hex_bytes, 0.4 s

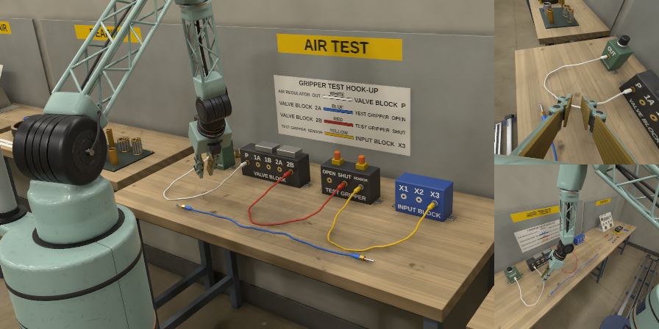R -227 793 1895, -22 82 53, 91 -2 41, 25. Base. Camera 909, -4 38 92, 99 10 0

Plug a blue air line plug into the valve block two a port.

6FD6147E99FF80650FDC4800800800
